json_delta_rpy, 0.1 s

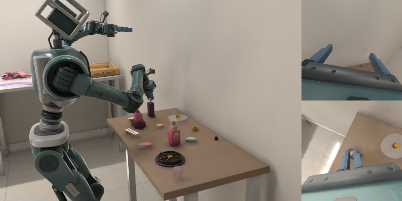R 502 163 115, 38 35 -86, 67 -74 0, 12. L 403 204 501, 91 -40 -7, -40 -91 11, 110. Base. Camera 54 -1486 595, 25 93 -28, 96 -27 -4

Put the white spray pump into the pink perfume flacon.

{"right": {"position": {"x": -1.0, "y": -0.2, "z": 21.5}, "grip": 0.08}}
